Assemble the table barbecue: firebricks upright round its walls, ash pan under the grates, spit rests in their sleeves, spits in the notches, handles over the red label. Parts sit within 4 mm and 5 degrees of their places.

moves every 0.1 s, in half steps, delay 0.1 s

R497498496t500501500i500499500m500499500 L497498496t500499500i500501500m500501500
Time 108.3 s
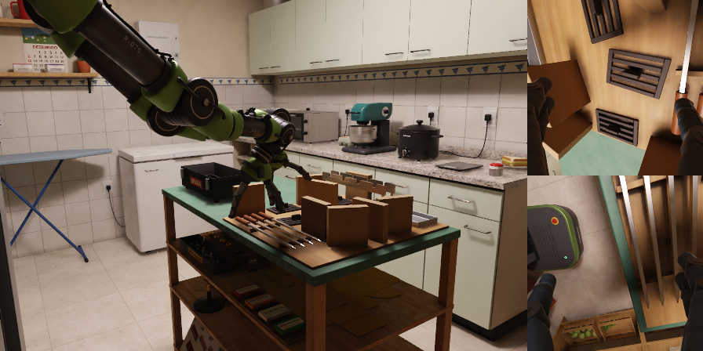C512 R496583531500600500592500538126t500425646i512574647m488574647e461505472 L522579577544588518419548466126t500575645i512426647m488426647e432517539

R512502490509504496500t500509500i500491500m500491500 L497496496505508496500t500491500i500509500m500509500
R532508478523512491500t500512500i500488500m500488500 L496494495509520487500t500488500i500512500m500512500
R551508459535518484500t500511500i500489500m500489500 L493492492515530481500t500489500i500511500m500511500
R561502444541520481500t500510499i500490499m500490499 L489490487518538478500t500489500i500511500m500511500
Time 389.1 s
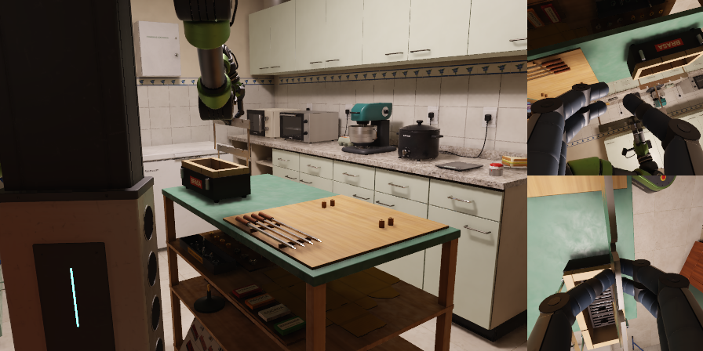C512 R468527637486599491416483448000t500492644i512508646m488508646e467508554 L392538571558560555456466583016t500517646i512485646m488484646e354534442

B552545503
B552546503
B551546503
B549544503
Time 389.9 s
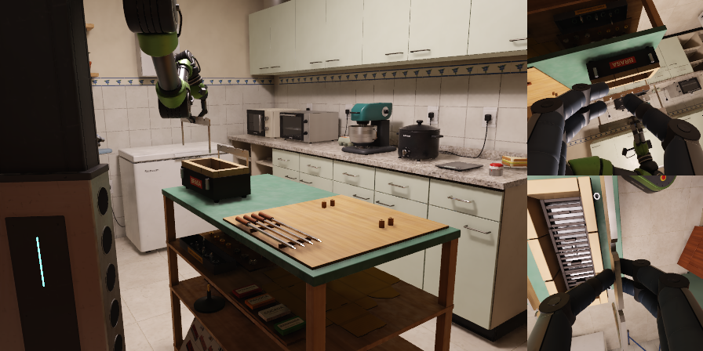C512 R428527677486599490417483447000t500492644i512508646m488508646e429508593 L353539610557560556455466583016t500517646i512485646m488484646e317533479

B517516501
B509508500
hold
hold
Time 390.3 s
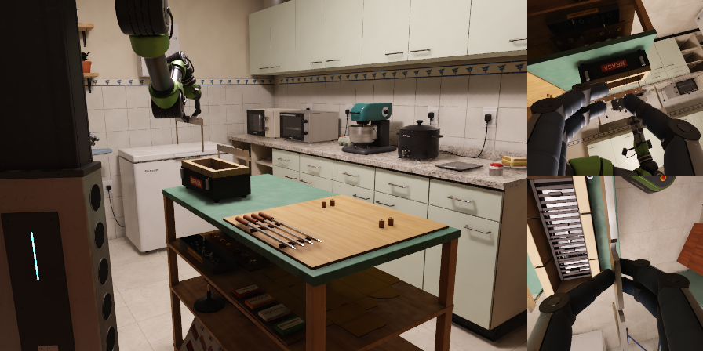C512 R422527683486599490417483447000t500492644i512508646m488508646e421508601 L347539616557560556455466583016t500517646i512485646m488484646e310533486

hold
hold
hold
hold
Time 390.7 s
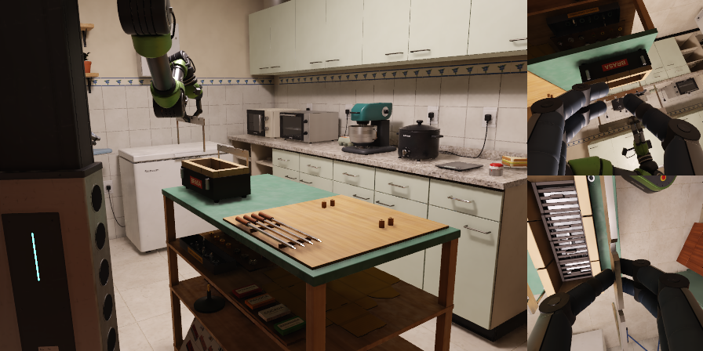C512 R423527682486599491417483447000t500492644i512508646m488508646e421508601 L348538615557560556455466582016t500517646i512485646m488484646e310534487

hold
hold
hold
hold
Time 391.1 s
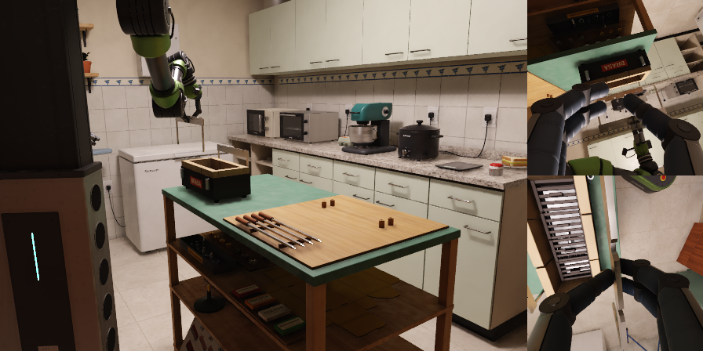C512 R422527683486599491417483447000t500492644i512508646m488508646e421508601 L347539616557560556455466582016t500517646i512485646m488484646e310534487

Rt500523487
hold
hold
R502524496
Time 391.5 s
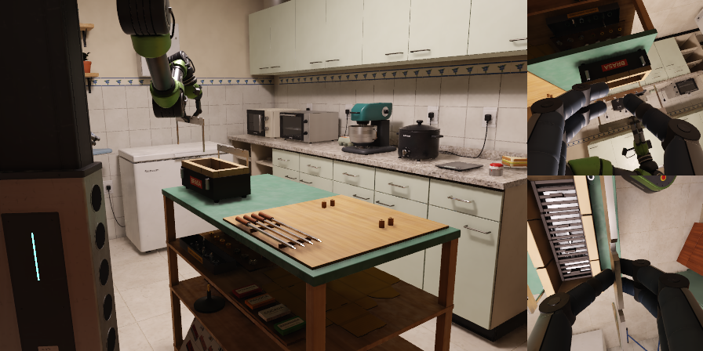C512 R423527683486599491417483447000t500492644i512508646m488508645e421508601 L348539616557560556455466582016t500517646i512485646m488484646e310534487

R505552496
R507576495498502499500
R509584496
R509584496498502499500
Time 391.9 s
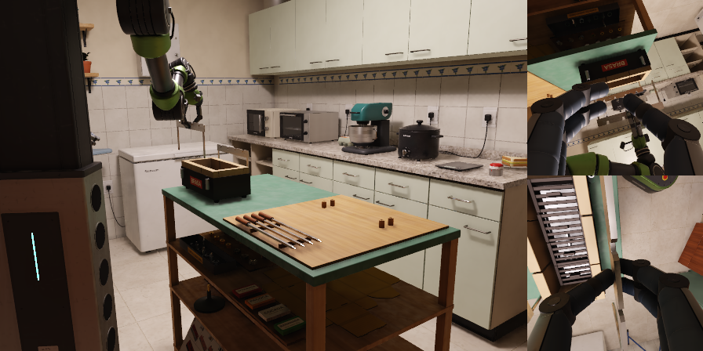C512 R423535682486599490417483447000t500492644i512508646m488508645e422510599 L348538615557560556455466582016t500517646i512485646m488484646e310534487

R506580497
R506574497
R504564497
R504544497
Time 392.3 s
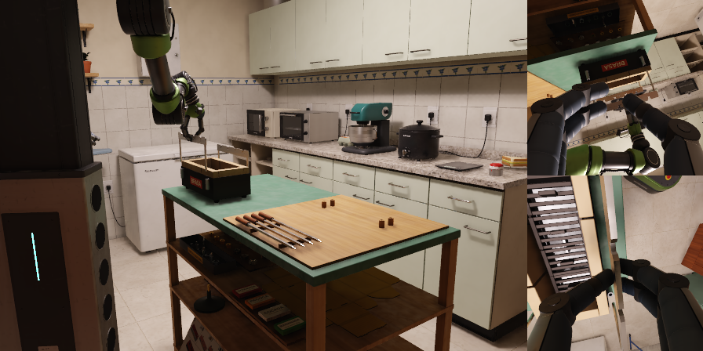C512 R424548682486599489416483448000t500492644i512508646m488508645e422513596 L348539616557560556455466582016t500517646i512485646m488484646e310534487

hold
hold
hold
hold
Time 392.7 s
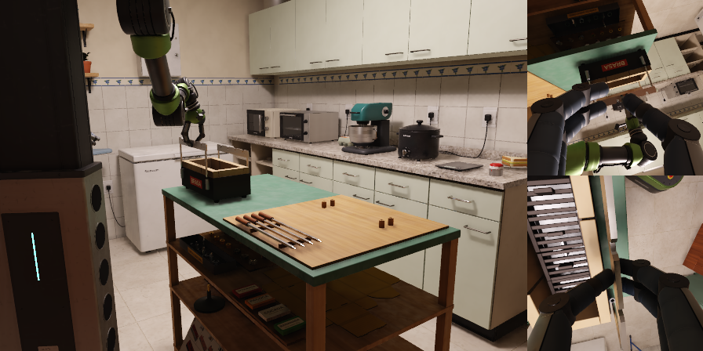C512 R425553682486599490416483448000t500492644i512508646m488508645e423515595 L348538615557560556455466582016t500517646i512485646m488484646e310534487

hold
hold
hold
R502494496
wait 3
R501500498
R501504498
R501512498
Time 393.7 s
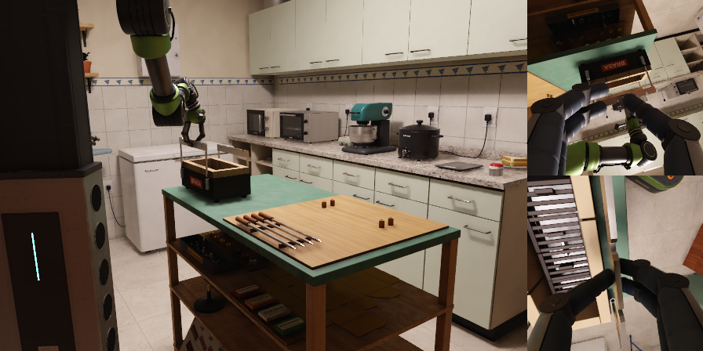C512 R425553682487599490416483448000t500492644i512508646m488508645e423515595 L348538615557560556455466582016t500517646i512485646m488484646e310534487

R499516497
R499512497
R499506497
hold
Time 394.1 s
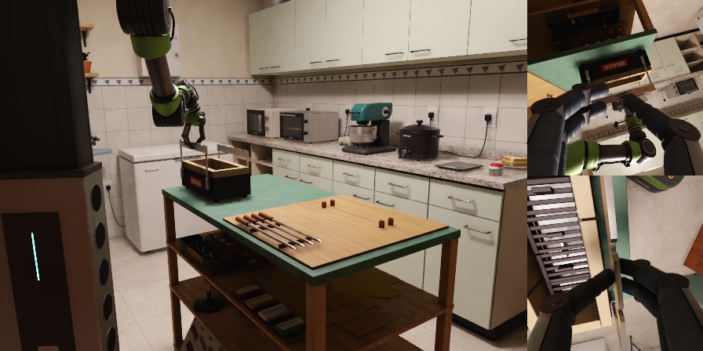C512 R425556683486599490416483448000t500492644i512508646m488508645e423515594 L348539616557560556455466582016t500517646i512485646m488484646e310534487

hold
hold
R502518496
R502540496i500478488m500479488
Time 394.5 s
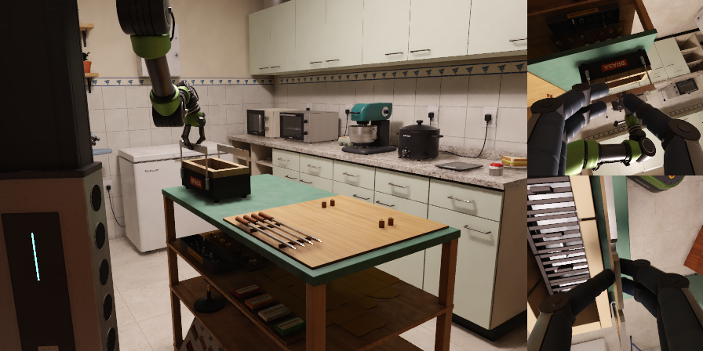C512 R425556683487599490416483448000t500492644i512508646m488508645e423515594 L348538615557560556455466582016t500517646i512485646m488484646e310534487

R502550496
R499544497
R499528497
hold
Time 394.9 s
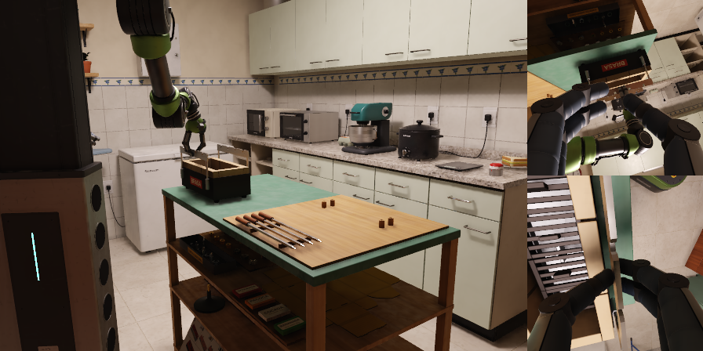C512 R425564682486599489416483448000t500492644i512508646m488508645e423516593 L348539616557560556455466582016t500517646i512485646m488484646e310534487

hold
hold
R501500498t500518491i500483492m500484492
R501500498t500506498i500494498m500494498
Rt500499500i500501500m500501500
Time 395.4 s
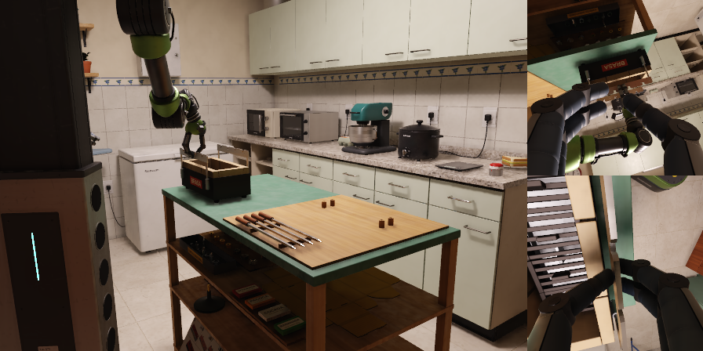C512 R425565682487599490416483448000t500492645i512508646m488508645e423516593 L348538615557560556455466582016t500517646i512485646m488484646e310534487

Rt500498500i500502500m500502500
Rt500497500i500503500m500503500
Rt500496500i500504500m500504500
Rt500494500i500505500m500505500
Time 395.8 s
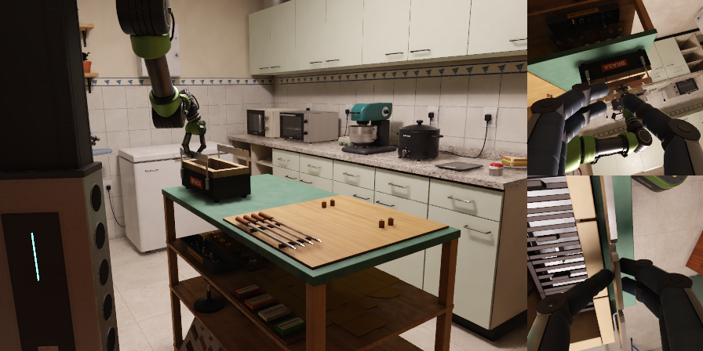C512 R425565682487599490416483448005t500489645i512511646m488511646e423516593 L348539615557560556455466582016t500517646i512485646m488484646e310534487

hold
Ri500503500
hold
hold
